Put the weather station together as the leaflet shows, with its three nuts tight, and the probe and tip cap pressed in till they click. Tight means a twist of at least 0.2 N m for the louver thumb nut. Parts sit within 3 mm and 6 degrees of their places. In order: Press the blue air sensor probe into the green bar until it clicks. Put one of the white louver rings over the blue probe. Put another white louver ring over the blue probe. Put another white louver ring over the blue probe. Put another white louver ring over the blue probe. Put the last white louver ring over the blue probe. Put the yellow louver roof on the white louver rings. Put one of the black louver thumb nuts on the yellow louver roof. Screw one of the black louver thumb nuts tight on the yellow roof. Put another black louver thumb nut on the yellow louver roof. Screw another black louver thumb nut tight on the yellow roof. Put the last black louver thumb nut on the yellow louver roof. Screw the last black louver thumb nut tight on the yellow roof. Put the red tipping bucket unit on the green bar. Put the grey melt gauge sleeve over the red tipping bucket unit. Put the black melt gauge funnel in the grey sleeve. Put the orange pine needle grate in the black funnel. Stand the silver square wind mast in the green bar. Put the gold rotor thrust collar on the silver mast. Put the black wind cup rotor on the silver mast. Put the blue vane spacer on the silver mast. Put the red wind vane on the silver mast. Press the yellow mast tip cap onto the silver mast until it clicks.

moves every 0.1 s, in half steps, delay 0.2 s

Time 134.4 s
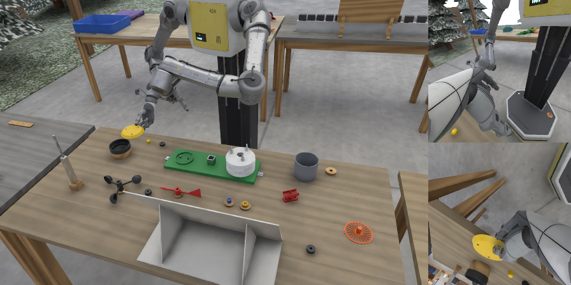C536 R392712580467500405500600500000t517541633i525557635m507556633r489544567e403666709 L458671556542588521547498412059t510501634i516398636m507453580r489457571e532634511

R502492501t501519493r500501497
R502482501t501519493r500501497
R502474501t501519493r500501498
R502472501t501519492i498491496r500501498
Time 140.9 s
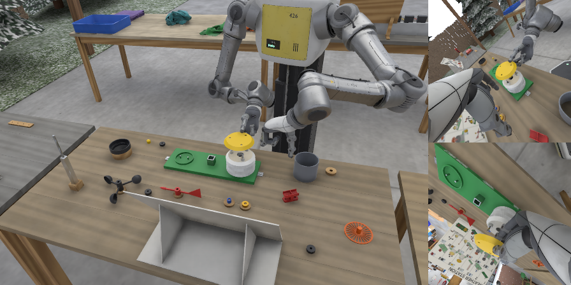C536 R522676495469484406496599485000t517541633i525556635m507556634r489547560e501684614 L546659447500600501581501442059t510501634i516398636m507453580r489457571e643621463

R499518504t493519492
Rt493519492
Rt493519492
Rt493519492
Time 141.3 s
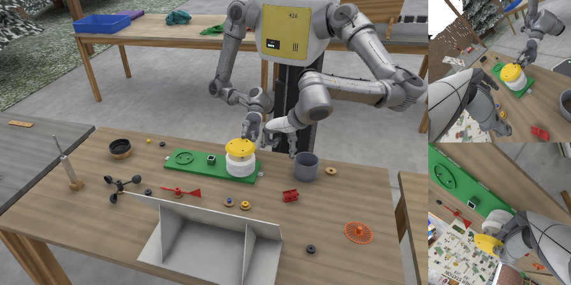C536 R522682495470483406496599484000t517541633i525555635m507556633r489547560e502684616 L546658446500600500582500443059t510501634i516398636m507453580r489457571e643621463

Rt493519492
Rt493519492
Rt493519492 L499498504
R497500503t493519492 L496498505
Rt493519492
Rt493519492 L498498506
R499498504t492518492
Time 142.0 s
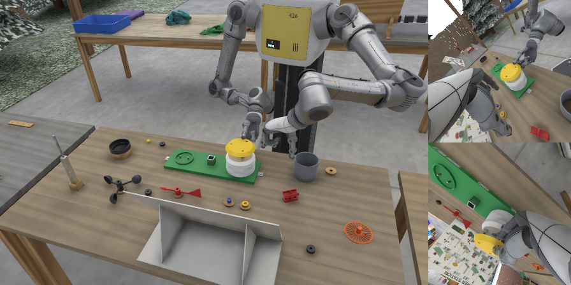C536 R522682495470483406496599484000t517541633i525555635m507556633r489547560e501684616 L546658446500600500582500443059t510501634i516398636m507453580r489457571e643621463

Rt492518492
Rt492518492
R501502503501500498500t492519492
R501508503t492519493m499495498
